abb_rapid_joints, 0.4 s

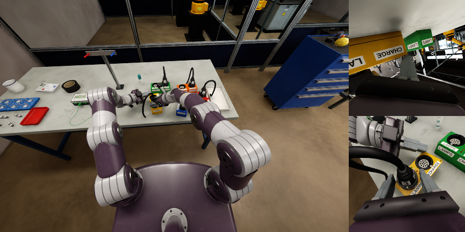R joints -21 18 76 29 -113 -32 -90, 562 122 94, 38 67 -64, 87 -50 -1, 66. L joints 17 63 5 78 -79 -61 7, 665 178 76, 65 -69 -31, 74 50 45, 0. Torso joints 677. Camera 10 -1 693, 58 -1 -81, -2 -100 0
T_ROB_R: MoveAbsJ [-21.0,17.6,76.4,29.3,-113.1,-32.1,-90.4], vmax, fine, tool0;
T_ROB_R: g_MoveTo 65.7;
T_ROB_L: MoveAbsJ [17.2,63.3,4.7,77.7,-78.8,-60.6,7.4], vmax, fine, tool0;
T_ROB_L: g_MoveTo 0.0;
Set_torso [677.4];

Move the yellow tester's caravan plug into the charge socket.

T_ROB_R: MoveAbsJ [-31.1,11.5,73.7,44.7,-107.1,-1.4,-74.0], vmax, fine, tool0;
T_ROB_L: MoveAbsJ [16.9,64.1,4.8,77.3,-79.5,-59.1,8.0], vmax, fine, tool0;
Set_torso [676.4];
